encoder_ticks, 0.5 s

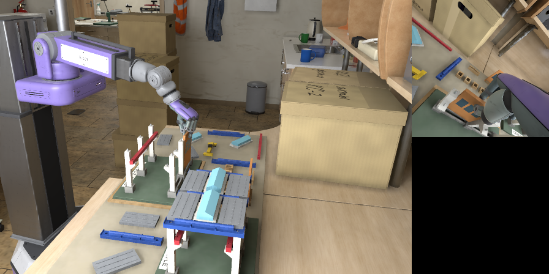R joints 14 84 47 9 -51 -20, 657 -121 179, -6 -5 -100, 100 2 -6, 0, tips 16 41 122, 16 58 121, 7 32 70, -8 29 64, -17 31 56. Torso joints 695. Base. Camera 1066 -1262 673, -26 89 -38, 96 29 2
2211,3000,47,2145,1470,1821,0,16,41,122,16,58,121,7,32,70,-8,29,64,-17,31,56,695,0,0,2048

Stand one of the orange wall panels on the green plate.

2214,2991,41,2150,1473,1816,0,18,58,114,18,43,116,7,32,70,-8,29,63,-17,31,57,695,0,0,2048
